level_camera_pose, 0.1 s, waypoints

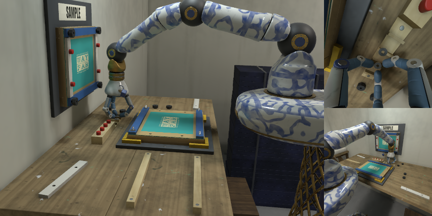R -168 371 1193, -1 100 0, -99 -1 10, 23, tips 0 -19 132, 17 10 133, -17 10 133. Base. Camera 384, 1 27 96, 100 -3 0
R458593548499600500401499510023t500500500i500500500m500500500 B500500500

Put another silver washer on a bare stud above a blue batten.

R458593548500600500401500510014t500504501i496497500m505497500
